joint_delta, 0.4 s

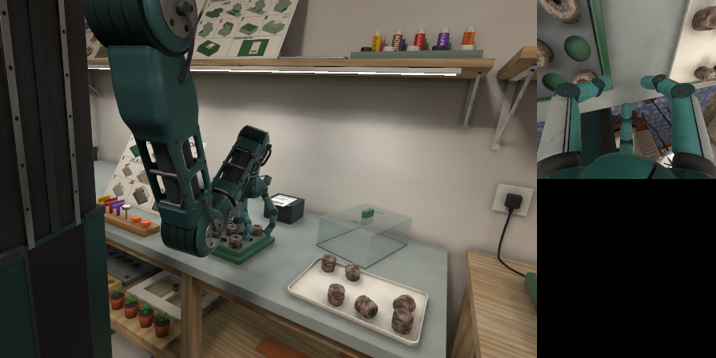R joints -73 12 117 18 -105 136, 189 351 94, 22 -11 -97, 53 -82 21, 49, tips 0 -33 153, 28 16 152, -28 16 152. Torso joints 727. Base. Camera 289 -395 421, -9 97 -24, 99 12 7

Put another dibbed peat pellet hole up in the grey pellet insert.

R581440557372537436501t500500500i500500500m500500499 B500500500
